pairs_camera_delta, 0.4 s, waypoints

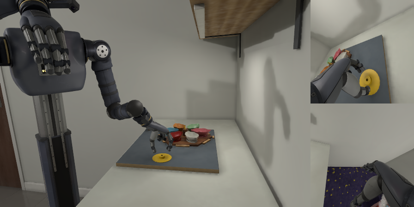R -224 -78 449, 6 98 18, 63 10 -77, 96, tips 15 -12 123, 21 106 124, 4 106 125, -13 107 122, -28 104 102. L 28 203 887, 6 98 19, -96 11 -27, 50, tips 15 -15 125, 24 -79 126, 6 -80 125, -10 -40 67, -22 -39 60. Base. Camera 1250, -6 -98 -19

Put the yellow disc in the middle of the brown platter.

R: position x=+0 y=+0 z=+0 thumb thumb_x=+0 thumb_y=+0 thumb_z=+0 | L: position x=+1 y=+28 z=+8 rotation rx=-0.1 ry=-0.4 rz=-0.5 grip=-16 thumb thumb_x=+0 thumb_y=-8 thumb_z=+0 index index_x=+0 index_y=+10 index_z=+0 middle middle_x=+0 middle_y=+9 middle_z=+0 ring ring_x=+0 ring_y=-1 ring_z=+0 little little_x=+0 little_y=+0 little_z=+0 | base forward=+0 left=+0 turn_left=+0.0
